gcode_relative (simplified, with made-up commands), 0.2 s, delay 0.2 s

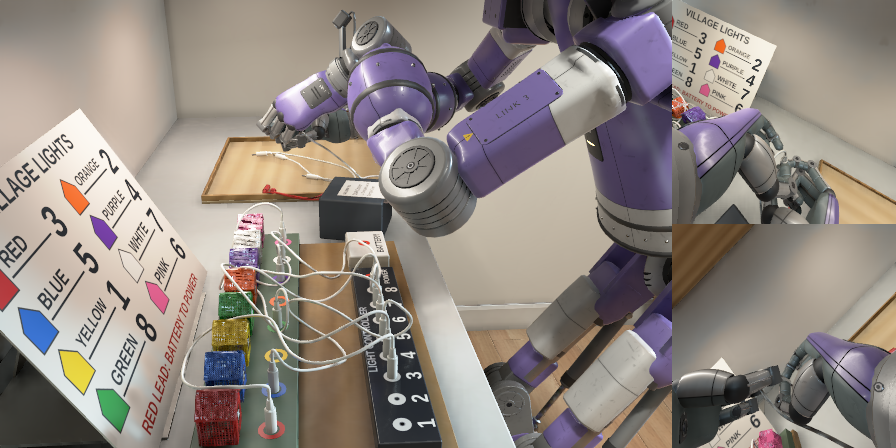R 508 -144 167, 58 79 -19, 81 -59 0, 0, tips 17 37 105, 19 55 108, 7 45 63, -10 42 56. L 502 -147 190, 32 -68 -65, -80 -57 19, 13, tips 17 -27 106, 18 -67 108, 6 -44 74, -10 -40 66. Base. Camera 464 893 465, -4 -92 -40, -100 5 -1

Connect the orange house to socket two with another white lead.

T1 G91 G1 X0.0 Y0.0 Z0.0 A0.0 B0.0 C0.0 S0.5
T2 G91 G1 X0.0 Y-0.1 Z-0.5 A-0.1 B0.2 C-0.1 S13.0
